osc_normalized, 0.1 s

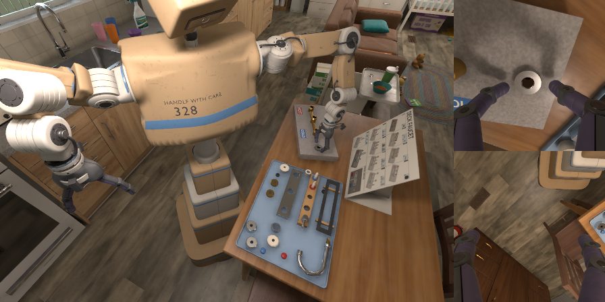R 296 -336 1163, 0 0 -100, 0 100 0, 126, tips 0 -74 146, 0 74 147. L 103 572 817, 0 0 -100, 98 -21 0, 52, tips 0 34 146, 0 -34 147. Base. Camera 663 -113 1663, -62 20 -76, 33 94 -2

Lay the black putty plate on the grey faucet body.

[-0.002, -0.001, 0.000, 0.000, 0.000, 0.000, -1.00, 0.000, 0.000, 0.000, 0.000, 0.000, 0.000, 0.099, -0.052, 0.047, 0.000, -0.002, 0.090, -0.10, 0.000, 0.000, 0.000, 0.000, 0.000, 0.000, 0.000, 0.000, 0.000]
